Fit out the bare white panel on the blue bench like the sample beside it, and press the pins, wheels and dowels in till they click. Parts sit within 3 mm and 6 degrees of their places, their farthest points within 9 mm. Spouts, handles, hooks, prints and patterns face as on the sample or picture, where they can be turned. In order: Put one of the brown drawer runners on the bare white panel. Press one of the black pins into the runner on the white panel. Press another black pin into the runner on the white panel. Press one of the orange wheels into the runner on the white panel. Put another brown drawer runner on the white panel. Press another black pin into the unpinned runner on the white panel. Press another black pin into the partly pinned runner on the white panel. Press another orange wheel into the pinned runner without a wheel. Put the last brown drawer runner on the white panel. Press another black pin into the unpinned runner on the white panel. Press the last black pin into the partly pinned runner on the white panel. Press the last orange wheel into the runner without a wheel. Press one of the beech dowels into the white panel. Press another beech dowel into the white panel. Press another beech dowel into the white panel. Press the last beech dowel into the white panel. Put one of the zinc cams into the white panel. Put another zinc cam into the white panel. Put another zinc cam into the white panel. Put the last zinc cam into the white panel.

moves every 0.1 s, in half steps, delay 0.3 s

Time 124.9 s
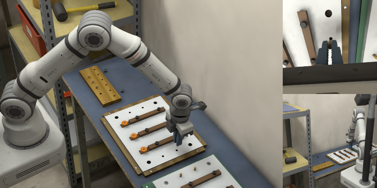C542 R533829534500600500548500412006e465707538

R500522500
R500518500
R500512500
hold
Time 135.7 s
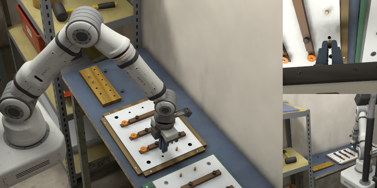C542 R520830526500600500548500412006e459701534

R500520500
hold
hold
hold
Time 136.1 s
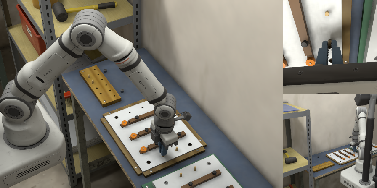C542 R519834527500600500548500412006e461703533

R500508500
R500516500
R500520500
R500522500
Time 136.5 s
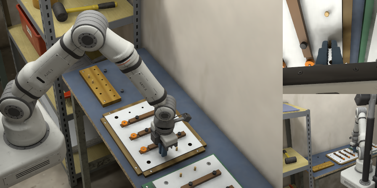C542 R519835527500600500548500412006e462704533

R500526500
R500524500
R500528500
hold
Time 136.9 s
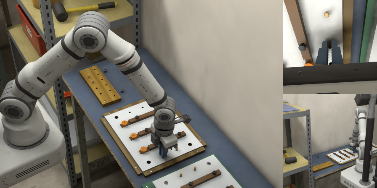C542 R519837527500600500548500412007e463705533

R498508500
R498496500
R498492500
hold
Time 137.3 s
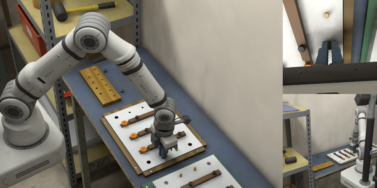C542 R519838527500600500548500412007e464706533

R500492500
hold
hold
hold
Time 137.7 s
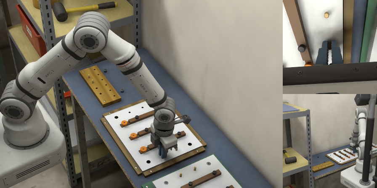C542 R519838527500600500548500412006e463705533

R500500500
hold
hold
hold
hold
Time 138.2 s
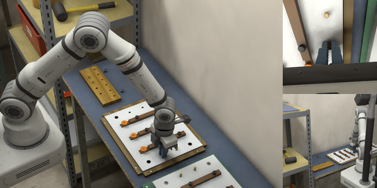C542 R519838527500600500548500412006e463705533

R498496500500500500520
hold
hold
hold
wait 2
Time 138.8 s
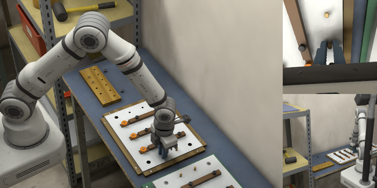C542 R519837527500600500548500412017e463705533

R500496500
R500484500
R498468504
R489452515
R476448535
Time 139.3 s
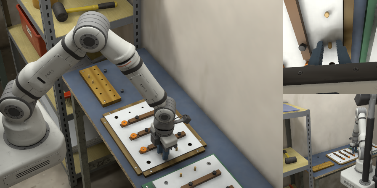C542 R519837527500600500548500412026e463705533

R455462564
R438480589
R427492606
R423498612
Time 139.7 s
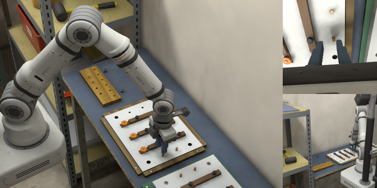C542 R517829530500600500548500412026e457700535

R421500614
R421500612
R421500612
R421500614
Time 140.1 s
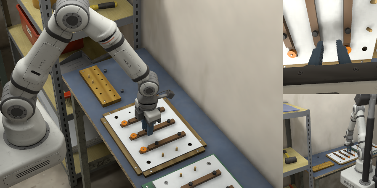C542 R504826550500600500548500412026e448693545

R423500614
R423500614
R423500614
R421500614
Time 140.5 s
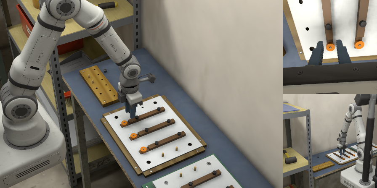C542 R488827573500600500548499412026e440690556

R421500614
R423500616
R423500616
R425502612
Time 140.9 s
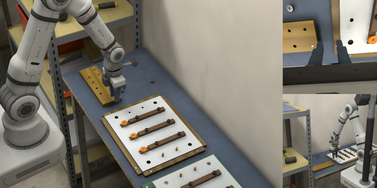C542 R472827596500600499548499412026e432689567

R433504599
R446508579
R468506550
R485504525
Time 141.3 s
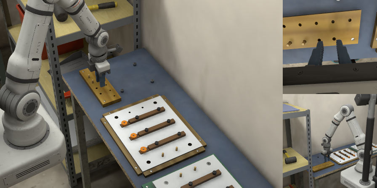C542 R457827618500600500548499412026e425691578

R496502508
hold
hold
hold
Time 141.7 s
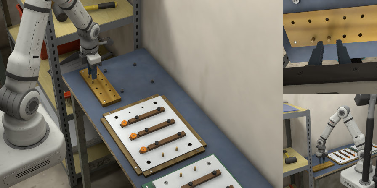C542 R449828630500600500548500412026e422693584

R500506500
R500516500
R500532500
R500540500
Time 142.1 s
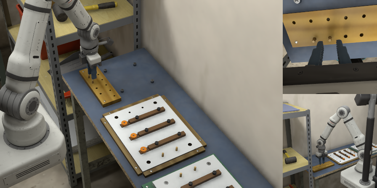C542 R449828630500600500548500412026e422693584

R500536500
R498524498
R498512498
hold
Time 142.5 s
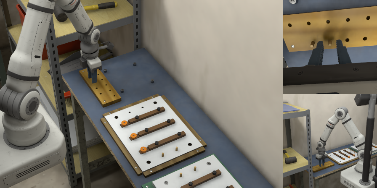C542 R449835630500600500548500412026e424696588

hold
R500498500500500500474
hold
hold
hold
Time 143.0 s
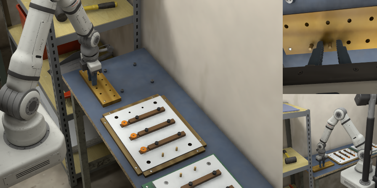C542 R449837630500600500548500412026e425697590

hold
R500500500
hold
hold
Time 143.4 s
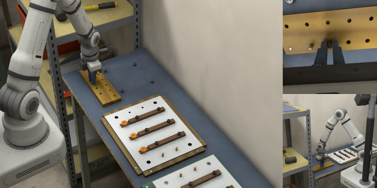C542 R449837630500600500548500412008e425697590

R500482500
R504464498
R519444485
R541438470
R574454447
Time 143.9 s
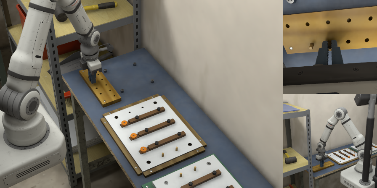C542 R449835630500600500548500412006e425697590

R601478425
R616494415
R622498410
R622500410
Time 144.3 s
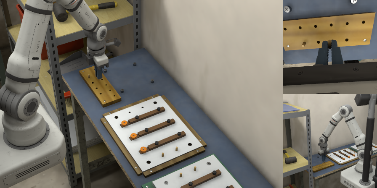C542 R459825622500600501548501412006e424691580

R622506410
R612514417
R597522427
R566524451
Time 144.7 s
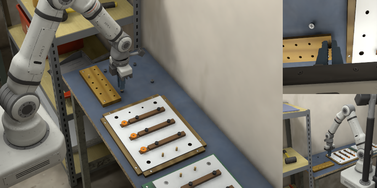C542 R483824604499600501548501412006e435692571

R535520474
R514510493
R504504498
hold
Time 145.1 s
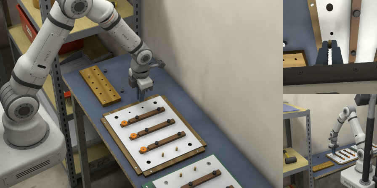C542 R500828591499600500548501412006e447697566

hold
hold
R502510504
R506520508
R506526508
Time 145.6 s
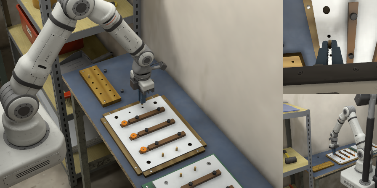C542 R501829591500600500548500412006e449698566

R502524504
R498520500
R498518498
hold
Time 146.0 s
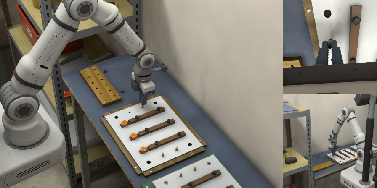C542 R502833592500600500548500412006e451700567

R500516498
hold
hold
R500508498
R500502498
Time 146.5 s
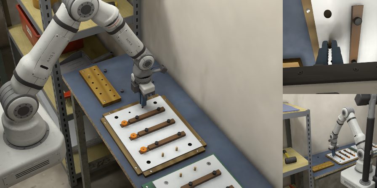C542 R502834592500600500548500412006e452701568

R500498498
R498492496
hold
hold
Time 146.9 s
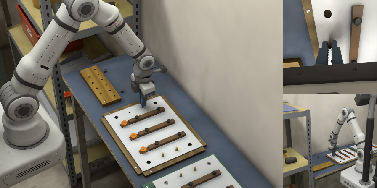C542 R502834592500600500548500412006e452701568

hold
hold
R500504500
R500508500
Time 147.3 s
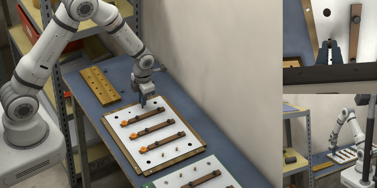C542 R502833591500600500548500412006e451700567

R500514500
R500514500
R500510500
R500506500
hold
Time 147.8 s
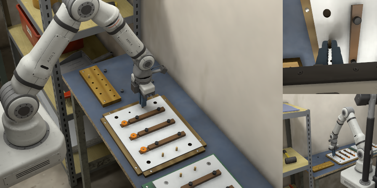C542 R502835591500600500548500412006e452701568

hold
R500508500
R500514500
R500520500
R500522500
